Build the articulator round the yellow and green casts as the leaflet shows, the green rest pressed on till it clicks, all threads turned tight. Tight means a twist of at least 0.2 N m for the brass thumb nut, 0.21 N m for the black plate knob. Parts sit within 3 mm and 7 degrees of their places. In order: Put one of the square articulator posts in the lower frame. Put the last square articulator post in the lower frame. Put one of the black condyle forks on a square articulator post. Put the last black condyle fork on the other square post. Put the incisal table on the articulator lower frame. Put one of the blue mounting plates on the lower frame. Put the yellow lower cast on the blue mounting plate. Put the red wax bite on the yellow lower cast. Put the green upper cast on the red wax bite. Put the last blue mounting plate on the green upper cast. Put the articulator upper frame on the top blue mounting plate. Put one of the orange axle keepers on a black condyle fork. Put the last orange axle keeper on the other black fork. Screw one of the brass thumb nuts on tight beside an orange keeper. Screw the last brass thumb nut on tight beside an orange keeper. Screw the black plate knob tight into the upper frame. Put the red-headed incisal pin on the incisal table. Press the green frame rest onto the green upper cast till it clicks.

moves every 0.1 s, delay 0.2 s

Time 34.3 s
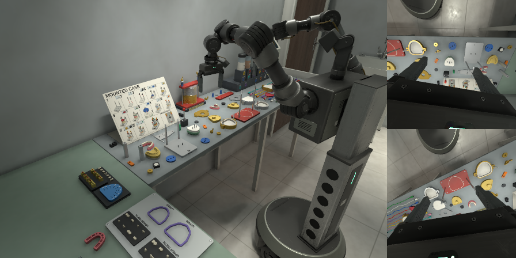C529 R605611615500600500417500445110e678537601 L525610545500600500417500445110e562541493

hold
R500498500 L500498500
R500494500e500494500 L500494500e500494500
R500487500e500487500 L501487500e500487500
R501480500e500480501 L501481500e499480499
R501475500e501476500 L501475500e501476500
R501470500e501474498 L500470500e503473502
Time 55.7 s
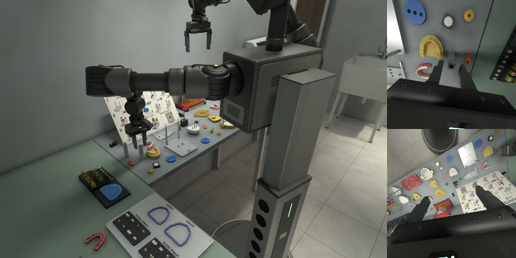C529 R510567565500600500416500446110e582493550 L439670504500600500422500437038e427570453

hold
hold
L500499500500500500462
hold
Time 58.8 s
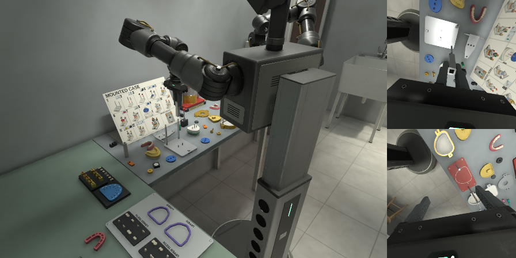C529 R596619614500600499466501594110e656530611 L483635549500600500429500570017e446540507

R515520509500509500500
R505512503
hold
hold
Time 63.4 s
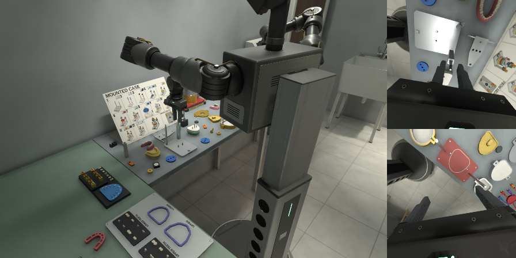C529 R606629620500600500486500599110e662536612 L481652548500600501426500567028e442551508

L440503464499455500500
L435510462500455500500
L434515461500459500500e479517439
L433517460499462500500e484516442
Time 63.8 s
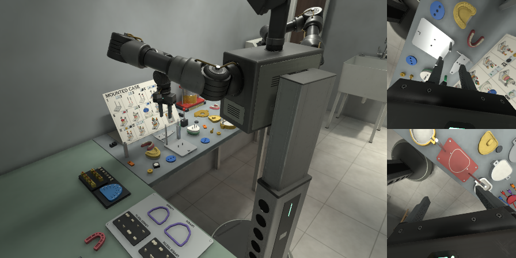C529 R606629620500600500486500599110e663536611 L462647536500600500403500523038e432552486

L434518461499462501500e489514448
L436519462499460501500e492516453
L442520465500462501500e495517461
L449520470500466501500e497517471
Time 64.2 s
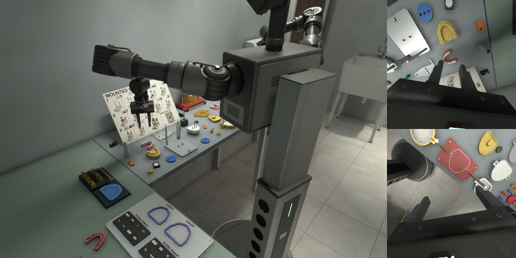C529 R606629620500600500486500599110e663536611 L436654521501600500404501471038e428558466

L465520479500477501500e498516482
L480517489500486500500e499516492
L493512497e499510497
Le500505501
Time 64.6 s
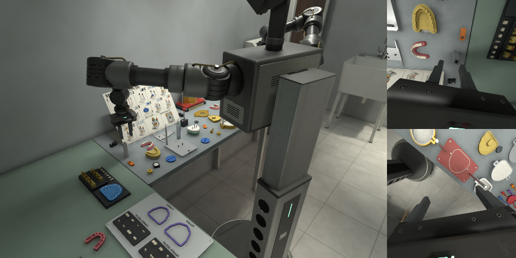C529 R606629620500600500486500599110e662536612 L419661511501600500423500436038e427565457

L500500501
hold
hold
hold
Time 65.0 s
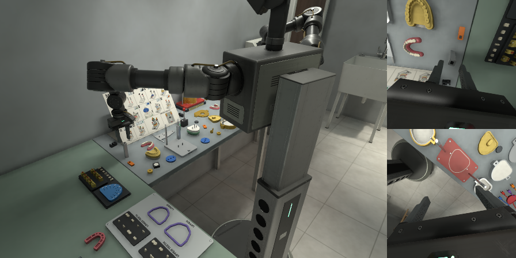C529 R606629620500600500486500599110e662536612 L418664511501600500425501434038e427566457

L500502500500505501500
L500503499500510501500
L501504499500513500500
L500505499500512500500
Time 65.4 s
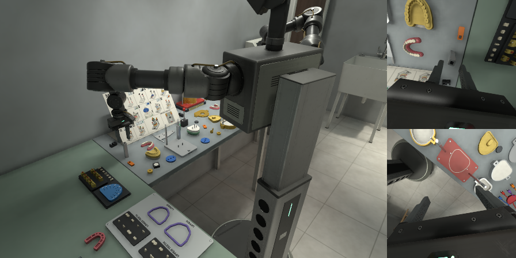C529 R606629620500600500486500599110e662536612 L418664510500600500421500439038e427566457

L500512499500508500500
L500519499500504500500
L500521500
L500518500
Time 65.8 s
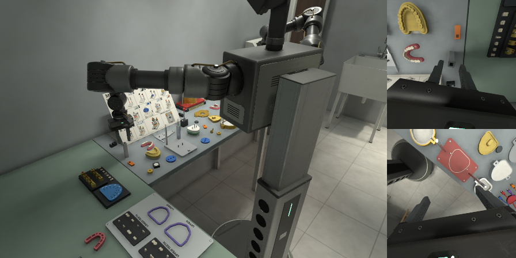C529 R606629620500600500486500599110e662536612 L418667510500600500415500448038e427568458

L500511500
hold
hold
L500500500500500500462
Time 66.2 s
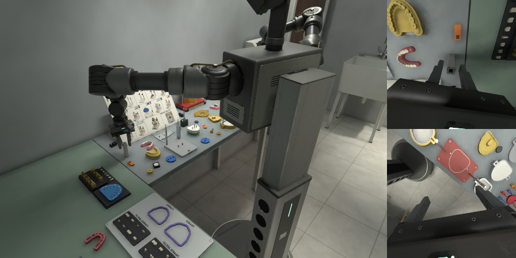C529 R606629620500600500486500599110e662536612 L418673510500600500414500448038e426570459

L500500500
hold
hold
hold
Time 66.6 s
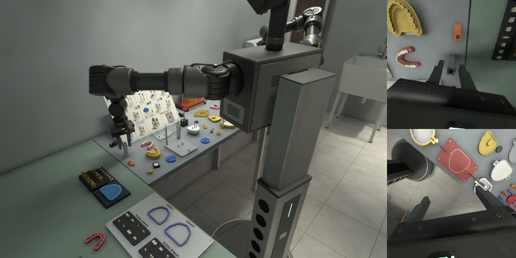C529 R606629620500600500486500599110e662536612 L418673510500600500414500448023e426570460

hold
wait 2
L500492500
L500482500
L501468501
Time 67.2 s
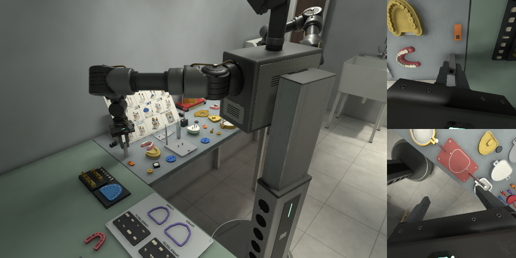C529 R606629620500600500486500599110e662536612 L418673510500600500414500448017e426570459

L503458501500501500500
L510451504500505500500e502476494
L519452508499513500500
L535458517499526500500
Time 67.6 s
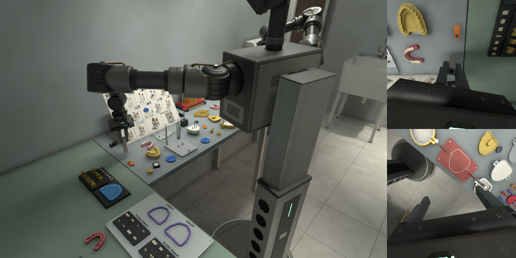C529 R606629620500600500486500599110e662536612 L419661510500600500414500449017e427564456

L550465524499539500500
L559470528500546500500e504478530
L563472529500549500500e507474538
L564474529500549499500e512467545
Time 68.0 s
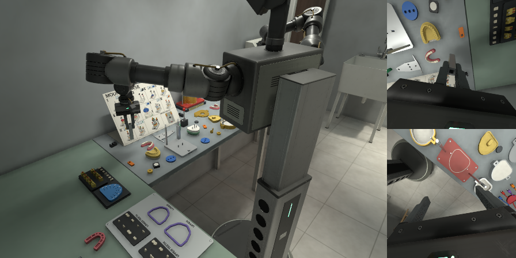C529 R606629620500600500486500599110e662536611 L436644518499600500400499492017e428555462

L563475529499547499500e516466550
L558479527499543499500e517471548
L549486522500537499500e516480540
L533494515500525499500e511490527
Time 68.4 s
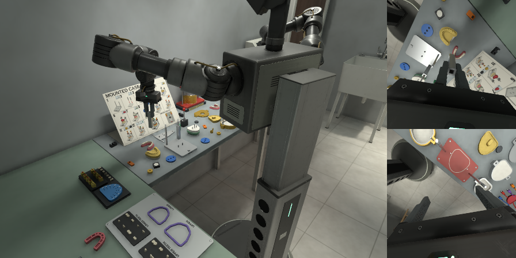C529 R606629620500600500486500599110e662536612 L459635529499600499414499551017e433543480

L518500508500514499500
L507504503500506500500
L502506500
L500505500
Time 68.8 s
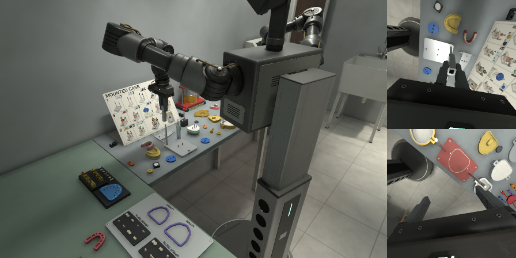C529 R606629620500600500486500599110e663536611 L468634533500600499428500570017e436541488

L500503500
hold
hold
hold
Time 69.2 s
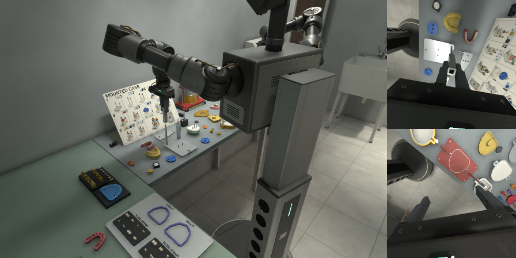C529 R606629620500600500486500599110e663536611 L468635533499600499429500570017e436542488

L500503499
L500506499
L500509499500499499500
L499510499
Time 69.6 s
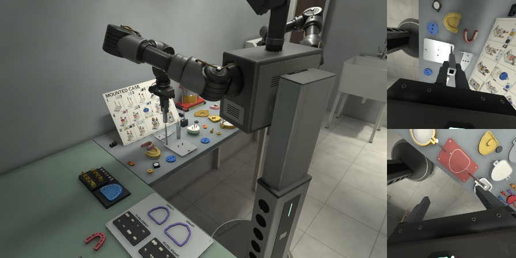C529 R606629620500600500486500599110e663536611 L468636533499600499429500570017e436543488

L499513499
L500515499
L500514500
L500510500
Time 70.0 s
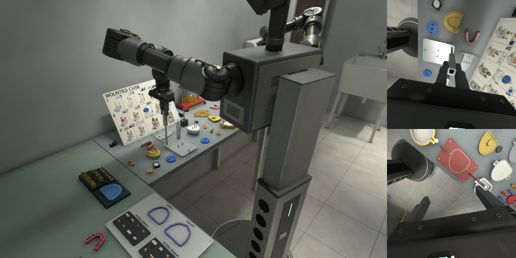C529 R606629620500600500486500599110e663536611 L468641533500600500428500570017e435546489

L500506500
hold
hold
hold
